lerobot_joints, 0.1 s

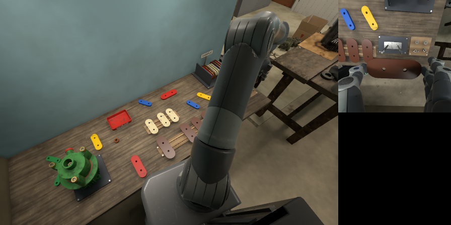R joints 40 45 -25 74 -3 76 -8, 441 -544 218, 0 -1 -100, 18 -98 1, 141, tips 0 -84 176, 30 95 177, 0 80 179, -30 95 177. Torso joints 794. Base. Head -23 55. Camera 7 128 852, 53 -22 -82, -39 -92 0
{"j1.pos": 40.0, "j2.pos": 45.1, "j3.pos": -24.6, "j4.pos": 73.8, "j5.pos": -2.6, "j6.pos": 75.9, "j7.pos": -7.9, "grip.pos": 92, "thumb_x.pos": 0.0, "thumb_y.pos": -83.7, "thumb_z.pos": 176.0, "index_x.pos": 30.3, "index_y.pos": 94.9, "index_z.pos": 176.6, "middle_x.pos": 0.0, "middle_y.pos": 80.3, "middle_z.pos": 178.8, "ring_x.pos": -30.3, "ring_y.pos": 94.9, "ring_z.pos": 176.6, "t1.pos": 793.7, "forward.pos": 0.0, "left.pos": 0.0, "turn_left.pos": 0.0, "pan.pos": -22.9, "tilt.pos": 54.9}

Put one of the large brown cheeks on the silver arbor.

{"j1.pos": 39.4, "j2.pos": 45.4, "j3.pos": -24.5, "j4.pos": 73.5, "j5.pos": -2.5, "j6.pos": 75.8, "j7.pos": -7.2, "grip.pos": 83, "thumb_x.pos": 0.0, "thumb_y.pos": -73.9, "thumb_z.pos": 179.1, "index_x.pos": 30.3, "index_y.pos": 94.8, "index_z.pos": 176.6, "middle_x.pos": 0.0, "middle_y.pos": 65.6, "middle_z.pos": 181.9, "ring_x.pos": -30.3, "ring_y.pos": 94.8, "ring_z.pos": 176.6, "t1.pos": 793.7, "forward.pos": 0.0, "left.pos": 0.0, "turn_left.pos": 0.0, "pan.pos": -22.8, "tilt.pos": 54.9}
